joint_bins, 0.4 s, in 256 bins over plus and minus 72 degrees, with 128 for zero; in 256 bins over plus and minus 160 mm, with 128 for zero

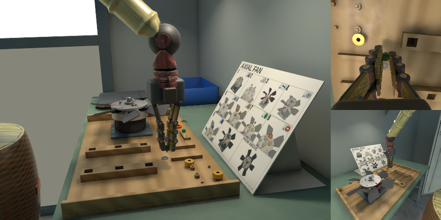R joints 19 17 31 85 0 47 68, 590 -194 80, -1 0 -100, -100 -6 1, 11. Torso joints 146. Base. Camera 416 -909 387, 23 93 -28, 97 -24 -3

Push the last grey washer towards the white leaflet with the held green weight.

122 129 129 128 128 126 75 12 128 128 128 128
